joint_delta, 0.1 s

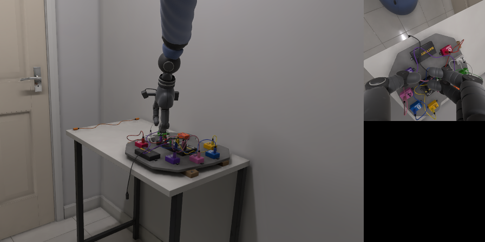R joints 77 84 -101 113 -52 -6 77, 591 -546 980, 21 19 -96, 76 58 29, 14, tips 0 -19 158, 15 17 160, -15 18 160. Torso joints 912. Base. Camera -452 -1096 1335, 88 39 -27, 42 -91 6

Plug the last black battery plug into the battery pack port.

R484513497550517433308501t500500500i500500501m500500501
